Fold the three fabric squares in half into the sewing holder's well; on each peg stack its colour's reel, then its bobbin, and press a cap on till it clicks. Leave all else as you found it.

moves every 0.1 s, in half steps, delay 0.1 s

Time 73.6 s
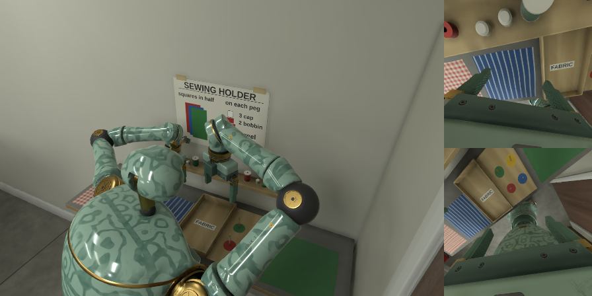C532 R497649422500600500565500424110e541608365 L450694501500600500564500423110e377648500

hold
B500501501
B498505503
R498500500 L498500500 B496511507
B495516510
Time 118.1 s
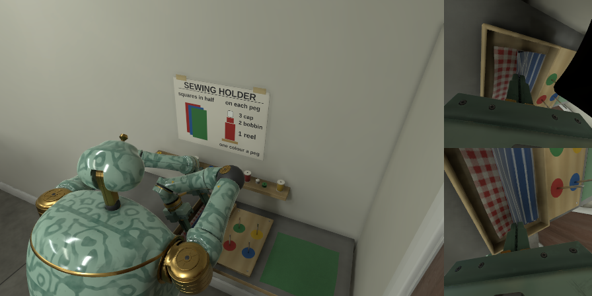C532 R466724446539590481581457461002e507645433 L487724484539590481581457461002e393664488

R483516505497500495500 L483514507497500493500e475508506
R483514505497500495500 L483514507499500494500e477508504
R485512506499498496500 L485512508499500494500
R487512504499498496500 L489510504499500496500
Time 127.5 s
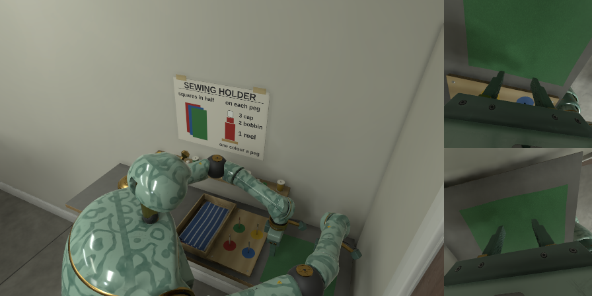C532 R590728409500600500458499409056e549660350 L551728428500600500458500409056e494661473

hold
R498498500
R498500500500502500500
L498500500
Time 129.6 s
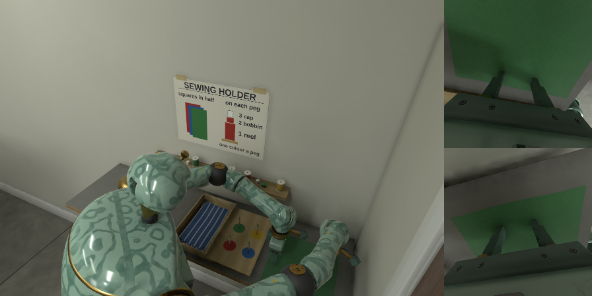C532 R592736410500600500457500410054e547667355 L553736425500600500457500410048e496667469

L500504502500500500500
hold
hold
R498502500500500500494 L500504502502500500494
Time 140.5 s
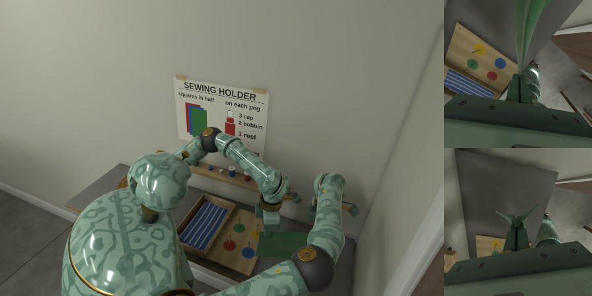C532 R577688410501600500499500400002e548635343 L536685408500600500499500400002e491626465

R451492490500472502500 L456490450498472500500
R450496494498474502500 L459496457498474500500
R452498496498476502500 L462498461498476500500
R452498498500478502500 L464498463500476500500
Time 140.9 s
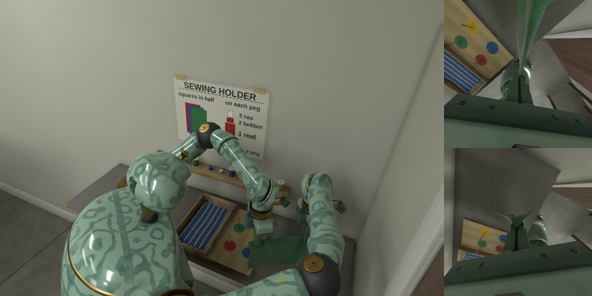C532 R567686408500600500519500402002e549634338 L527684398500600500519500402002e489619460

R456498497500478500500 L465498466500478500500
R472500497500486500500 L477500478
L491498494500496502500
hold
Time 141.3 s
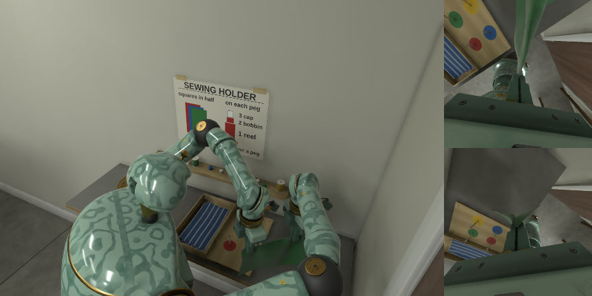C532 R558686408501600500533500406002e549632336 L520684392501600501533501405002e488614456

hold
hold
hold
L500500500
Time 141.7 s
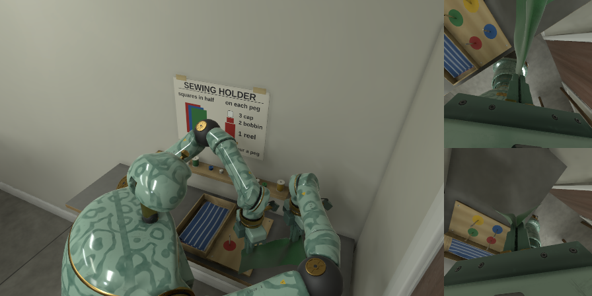C532 R558686408500600500533500406002e549633336 L520684392500600501533501406002e488614456

hold
hold
R498498500
hold
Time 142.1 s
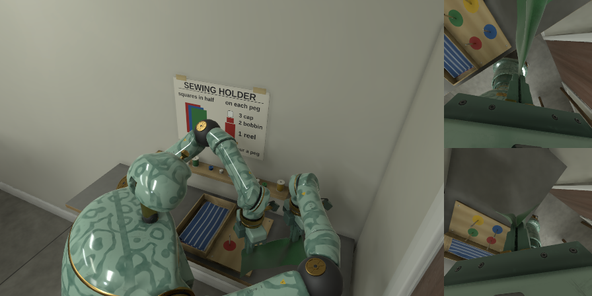C532 R558686408500600500533500406002e549633336 L520684392500600501533501406002e488614456

hold
hold
hold
hold
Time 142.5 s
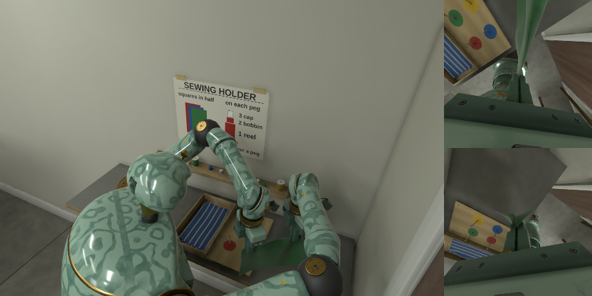C532 R558686408500600500533500406002e549633336 L520684392500600501533501406002e488614456

hold
hold
R502496500
R504494501
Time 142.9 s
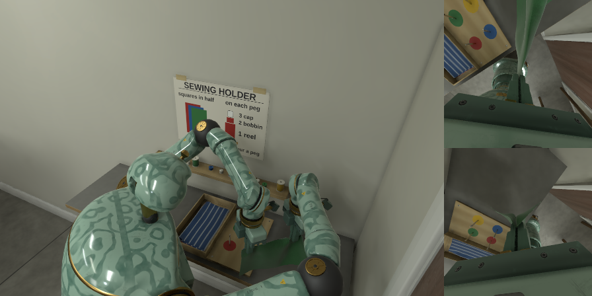C532 R558686408500600500533500406002e549633336 L520684392500600501533501406002e488614456

R504492503
R504492503
R506492501
R506494501
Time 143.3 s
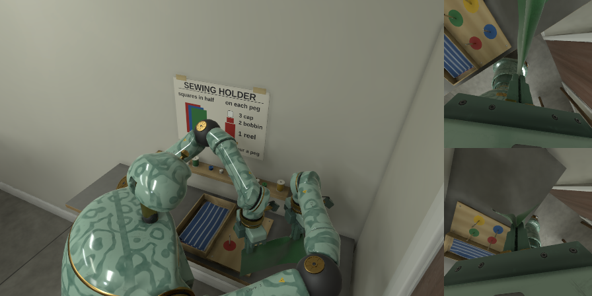C532 R559685409500600500533500406002e548632337 L520684392500600501533501406002e488614456

R502496500
hold
hold
hold
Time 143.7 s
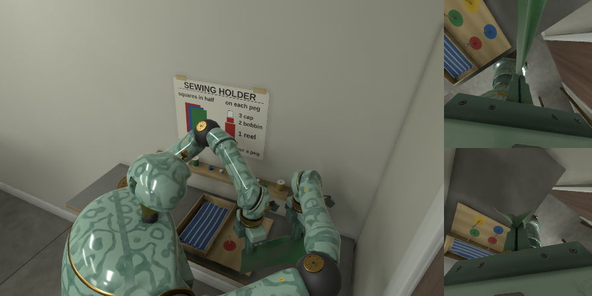C532 R560684409500600500533500406002e548632337 L520684392500600501533501406002e488614456

hold
hold
hold
hold
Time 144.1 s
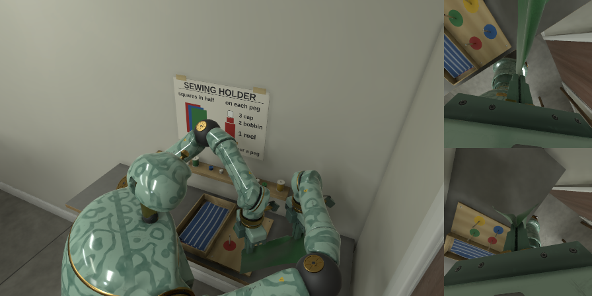C532 R560684409500600500533500406002e548632337 L520684392500600501533501406002e488614456

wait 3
R500498500
R502496500
R504496501
hold
R502498500
R502498502
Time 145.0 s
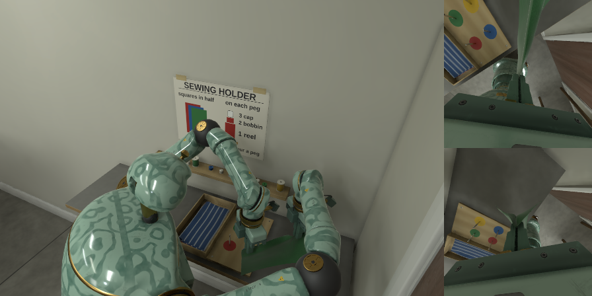C532 R561684409500600500533500406002e548631337 L520684392500600501533501406002e488614456

hold
R500498500
hold
hold
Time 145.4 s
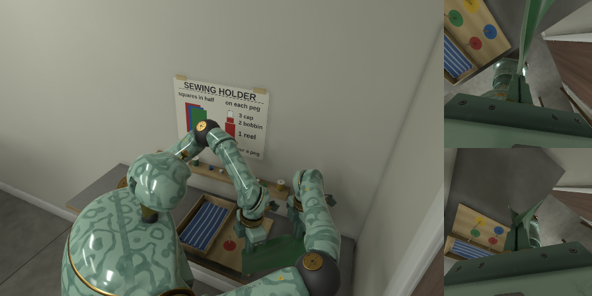C532 R561684409500600500533500406002e548631338 L520684392500600501533501406002e488614456

hold
hold
hold
hold
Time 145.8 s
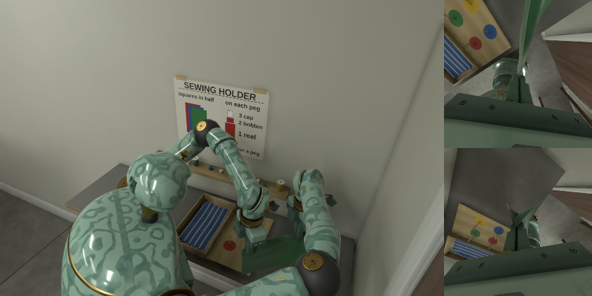C532 R561684409500600500533500406002e548631338 L520684392500600501533501406002e488614456

hold
hold
hold
hold
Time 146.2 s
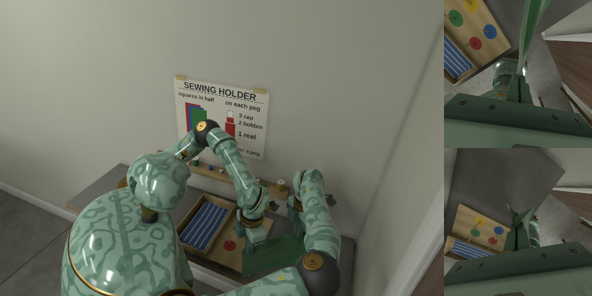C532 R561684409500600500533500406002e548631338 L520684392500600501533501406002e488614456

hold
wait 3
B500500503
B499500511
B498501522
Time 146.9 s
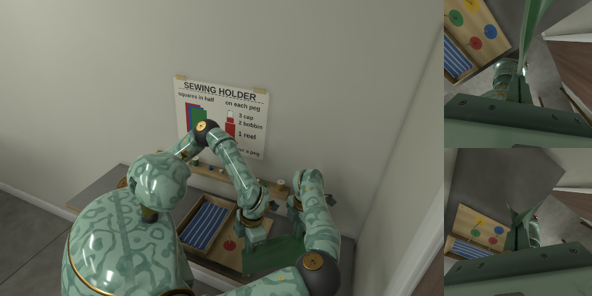C532 R561684410500600500533500406002e548631338 L520684393500600501534501406002e487614456

B496502533
B495502544
B494502553
B494503561
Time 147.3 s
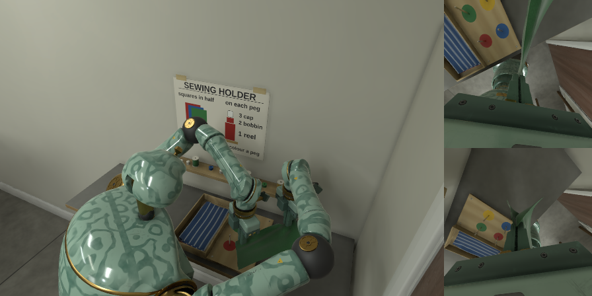C532 R554684424500600500544500410002e549631349 L515684402500600501544501410002e477614461

B493503568
B492503574
B491503578
B491503580
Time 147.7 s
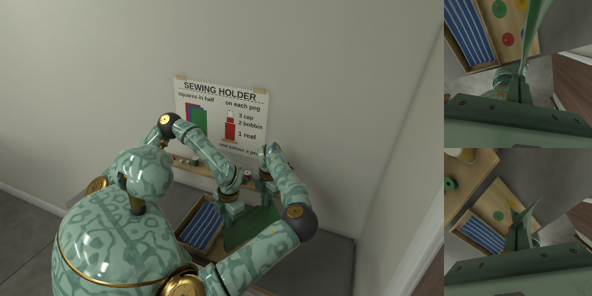C532 R536684448500600500561500421002e547631373 L502684419499600500561501421002e455614468

B491504580
B492504579
B492503575
B492503570
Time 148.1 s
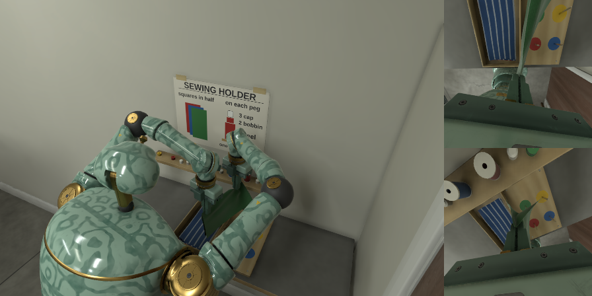C532 R510684471500600500578499438002e538631400 L484684435500600500578500438002e426614471

B493503565
B494502557
B495502548
B496502538
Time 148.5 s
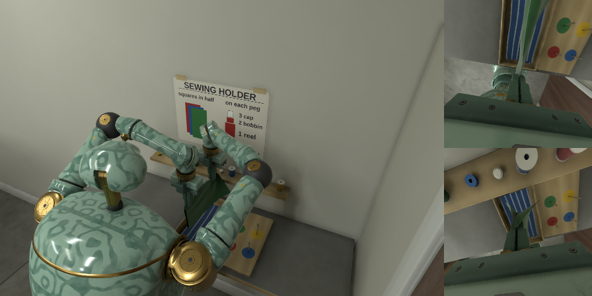C532 R487684484500600500588499453002e527631420 L468684443500600500588500453002e403614468

B497501527
B498501515
hold
hold
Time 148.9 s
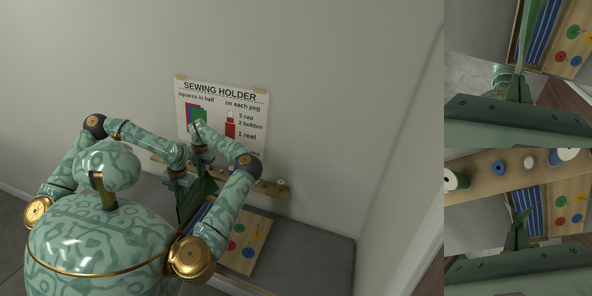C532 R477684487500600500591500459002e520631428 L461684446499600500591501459002e393614466

hold
hold
hold
hold
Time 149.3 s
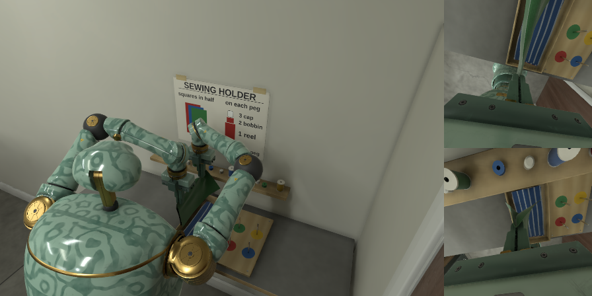C532 R477684487500600500591500459002e520631429 L462684446499600500591501459002e393614466

hold
hold
hold
hold
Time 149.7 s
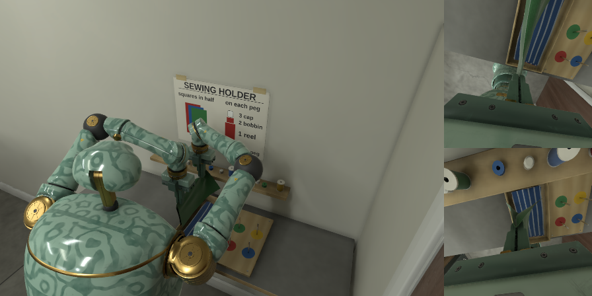C532 R478684487500600500591500459002e520631428 L462684446499600500591501459002e393614466

hold
hold
hold
hold
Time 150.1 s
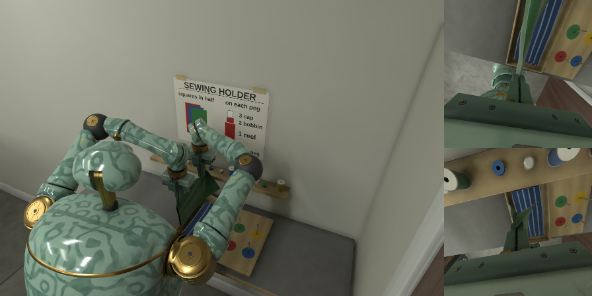C532 R478684487500600500591500459002e520631428 L462684446499600500591501459002e393614466

hold
R520506491497502493500 L515508492497502493500
R541516483494502487500 L533516487494502485500
R550520478493502483500 L541518485493504483500
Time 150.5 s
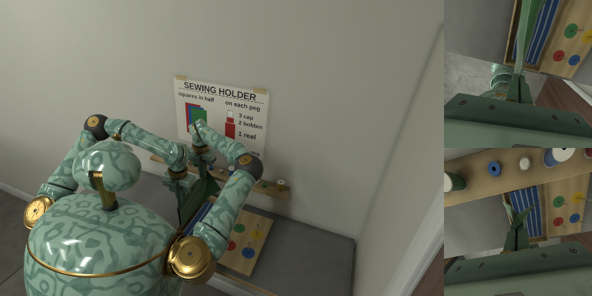C532 R480685486503600498591496458002e521631428 L464685445503600499591497458002e394615466

R548518478493502483500 L539518482491504482500
R542518481492502485500 L535520484493502483500
R538520482492502487500 L531522485495500483500
R536522482494500487500 L529522487494500485500
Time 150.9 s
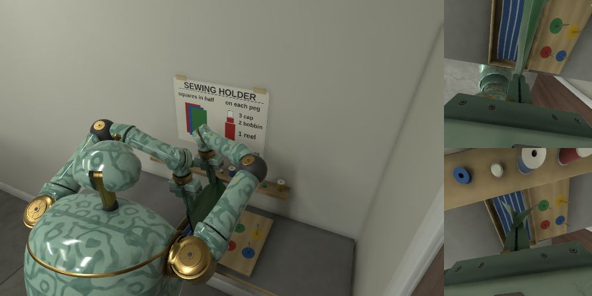C532 R490689482515599493589484457002e523630426 L472689441515599493589484457002e396621469

R536522482494500487500 L527522486494500487500
R536520482494500487500 L527522486494500487500
R534520481494500487500 L527522486494500487500
R525520484494500489500 L520522487494500489500
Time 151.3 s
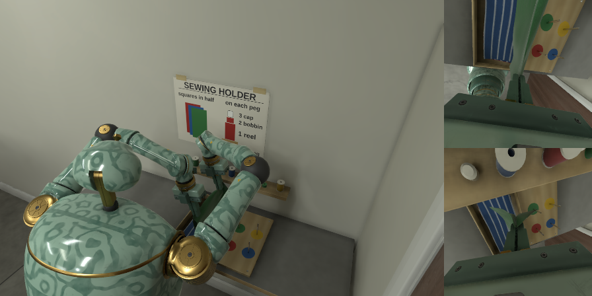C532 R498694478524596489587474458002e525630425 L478694439524596489587473458002e398627471

R518520489495500491500 L514520490495500491500
R513522492495500491500 L511520494497500491500
R513520492497500491500 L511520496497500491500
R513516492497500493500 L509518493497500493500
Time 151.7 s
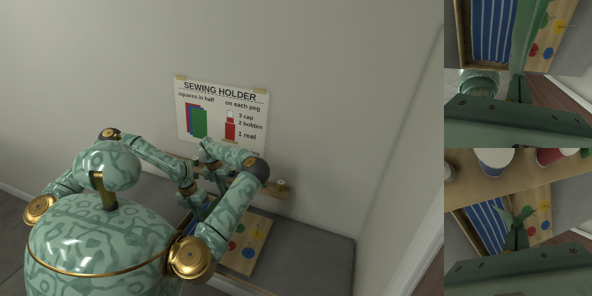C532 R502699476530594485585466459002e525631425 L481699437530594486585467459002e399632473

R511512494497500495500 L507514495497500495500
R507510495 L505510495499500496500
R505508497498500498500 L503508496
hold
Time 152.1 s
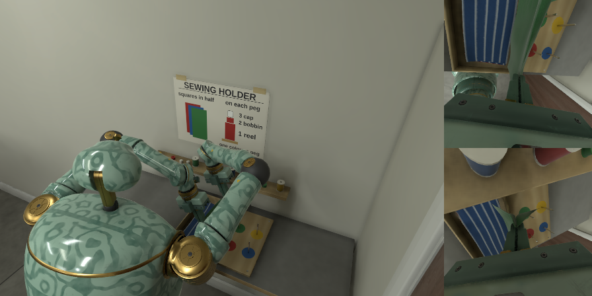C532 R504702475533593484584463460002e525632426 L483702436533593484584463459002e399635474

R500500498500500498500
L500498500
hold
hold
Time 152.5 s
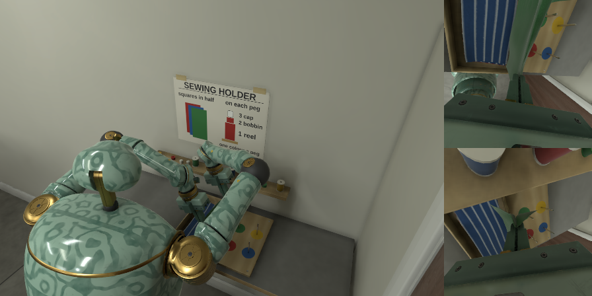C532 R504702475534593484583462460002e525633426 L483702436533593484584463459002e399636474

hold
R498498500 L498500500
L496500499
R498498500
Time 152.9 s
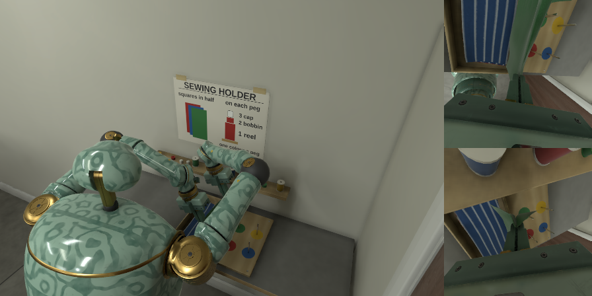C532 R504702475534593484583462460002e525633426 L483702436533593484584463459002e399636474

hold
hold
hold
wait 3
L500498498498500498500
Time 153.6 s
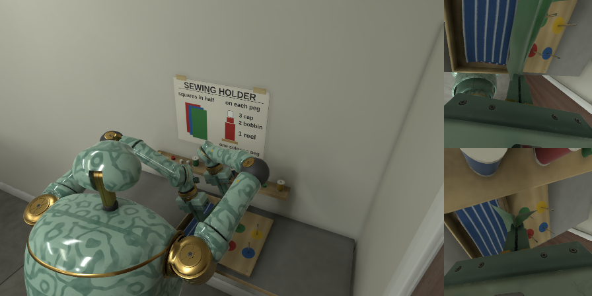C532 R504702475534593484583462460002e525632426 L483702436533593484584463459002e399636474

R500498502498500498500 L500498498497500495500
R498498502497500493500 L500500500497500493500
R497498504497500491500 L498500500497500493500
R499498504497500491500 L498498500497500493500
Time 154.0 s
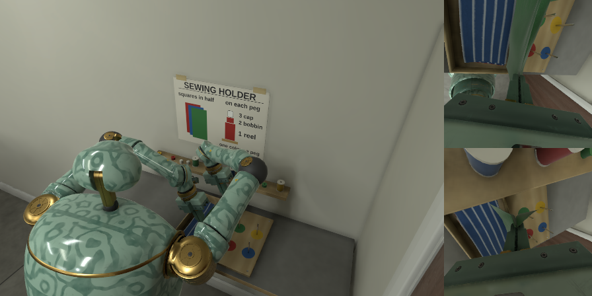C532 R504702476536592482582460460002e524632427 L483702436536591483582460460002e398637475

R500498502497500493500 L500498498497500493500
R500500502497498493500 L500500498497500493500
R499498504497498493500 L498500498497500493500
L498498498497500495500
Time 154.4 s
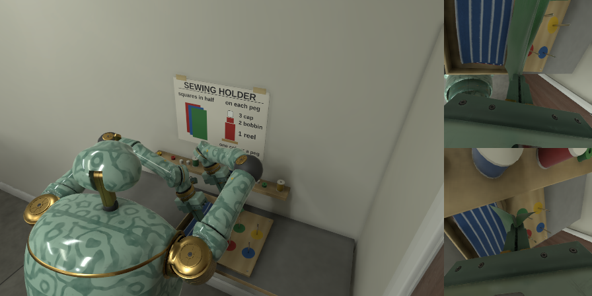C532 R504702476541589480581455462002e520632429 L483702436541589481580455461002e396638476

R500498500501500496500
R500500500500500498500
hold
R500498500
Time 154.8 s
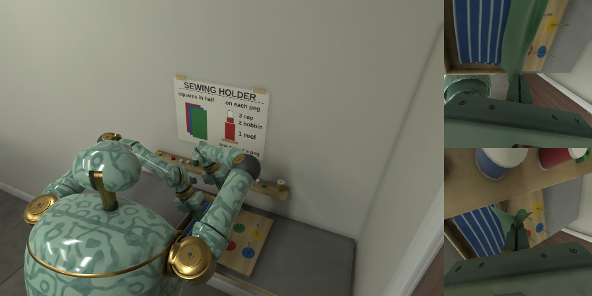C532 R504702477542588480580453462002e519632430 L483702436542588480580453461002e394639477

hold
hold
hold
hold
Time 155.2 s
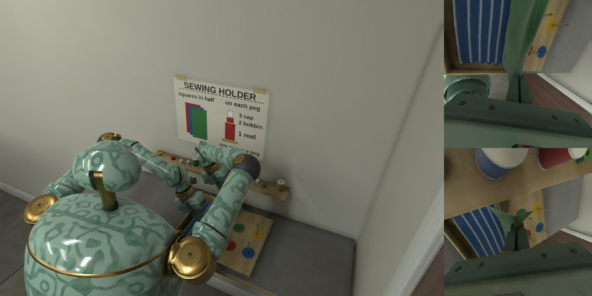C532 R504702477542588480580453462002e519632430 L483702436542589480580453461002e394639477

hold
hold
hold
hold
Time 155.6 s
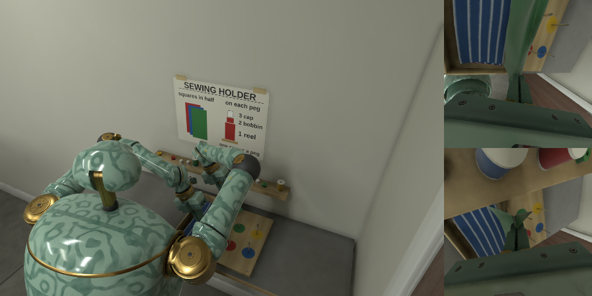C532 R504702477542588480580453462002e519632430 L483702436542589480580453461002e394639477

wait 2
R493496503502500502500 L494496501500500502500
R485492506503500505500 L487492504501500506500
R476486510507500509500 L479486507504500511500
R469482513508500513500 L474482510508500513500
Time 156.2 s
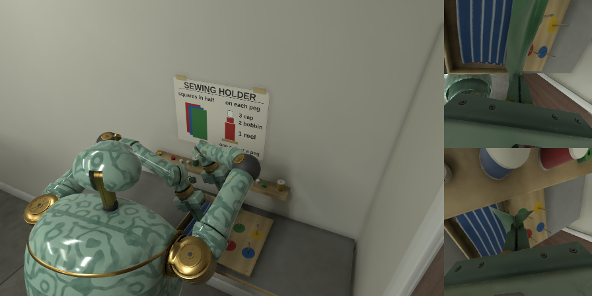C532 R502701477540589481581455461002e519631430 L482702437540589480581455461002e394638477

R467480515508500515500 L472480511508500515500
R467480515508500515500 L472480511507500517500
R467480515510500516500 L472480511507500517500
R465482516509500518500 L470480511508500515500
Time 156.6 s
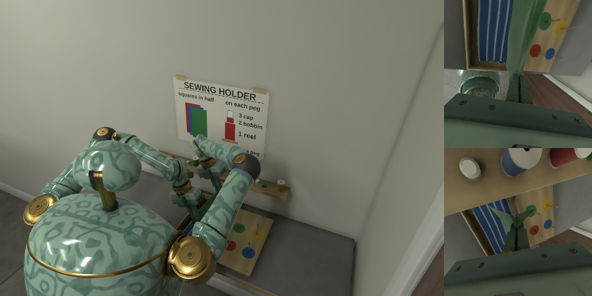C532 R496698480531594485585466459002e519631429 L476698440530594486585466459002e393631475

R454488521509500520500 L459486517507500517500
R443494527511500520500 L448492522509500522500
R436496530511500520500e492524513 L443496525510500522500
R436496530511500520500 L443496525510500522500
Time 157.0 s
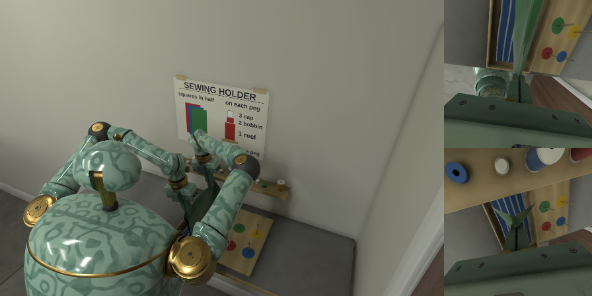C532 R488695484519598491588479457002e518633430 L469695443520598491588478458002e391625473

R436496530511500520500 L443494525510500522500
R436496530512500522500 L443496525510500522500
R440504528511498520500 L447504524509500520500
R445512527511500518500 L450512522507500517500
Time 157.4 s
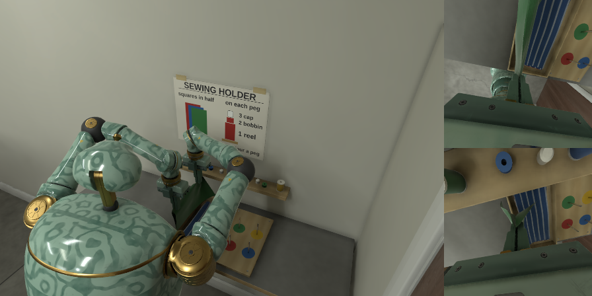C532 R472694491502600499590497456002e515637434 L455694449503600499590497457002e387620472

R445516527509500518500 L450516522505500517500
R447514526509500518500 L450514522506500515500
R447514526509500518500 L450514522508500515500
R451516524511500516500 L452514520508500513500
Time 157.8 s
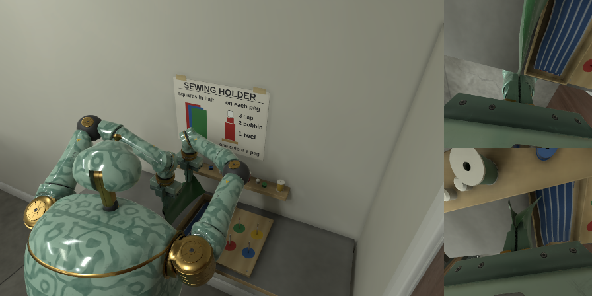C532 R460697497489599505589512457002e511643437 L445697455491600504590510457002e383618472

R467520515510500514500 L470518511504500511500
R485520506506500511500 L487522504503500509500
R495522503505500509500 L496524499503500509500
R496522501505500509500 L498522498503500507500
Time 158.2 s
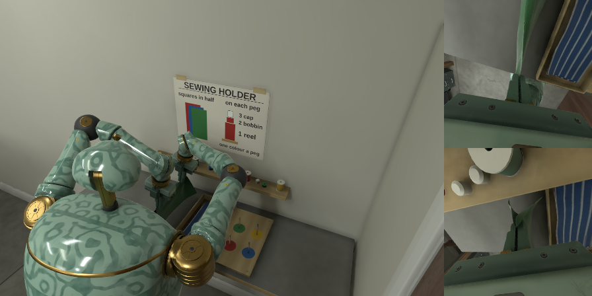C532 R453701500479597510588523458002e510649438 L438701458483598508589519458002e383618472

R496518501505500507500 L496518499503500505500
R498516502505500505500 L498516500
R500512500503500505500 L498512498502500502500
R500508500 L498508498
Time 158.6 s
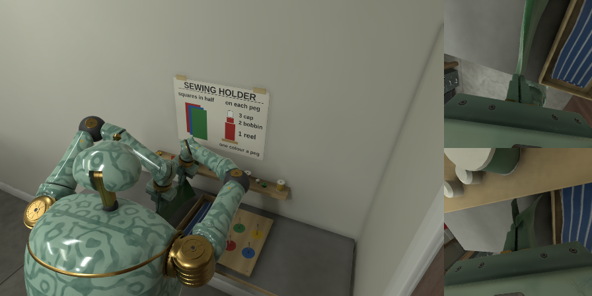C532 R452705501474596513586529459002e513653438 L437705458480597510588523458002e386620472

R500504500 L500504498500500502500
R500500500502500500500
hold
R500498500
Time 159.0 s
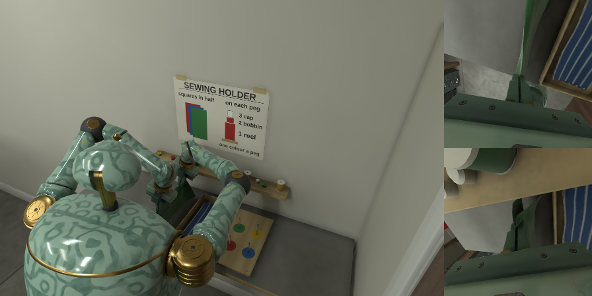C532 R452707501472595513586531459002e513654437 L437706459478597511588524458002e387620472

hold
hold
hold
hold
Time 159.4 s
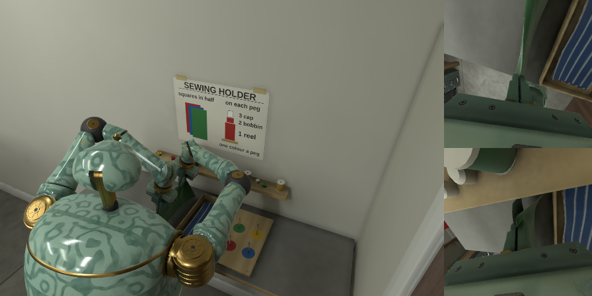C532 R452706501472595514586531459002e513654437 L437706458478597511588524458002e387620472

hold
hold
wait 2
R502502498 L501502496
R505506497 L505508495
